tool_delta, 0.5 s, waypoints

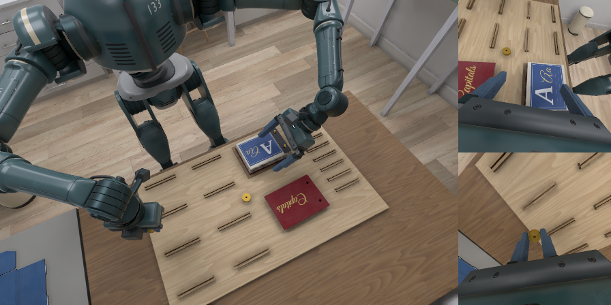R -244 605 142, -1 100 0, 100 1 4, 24. L 69 618 358, -67 71 -20, -27 1 96, 110. Base. Camera 700, -7 86 50, 100 8 0

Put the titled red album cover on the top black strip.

R500500500500500500494 L472424471506444488500
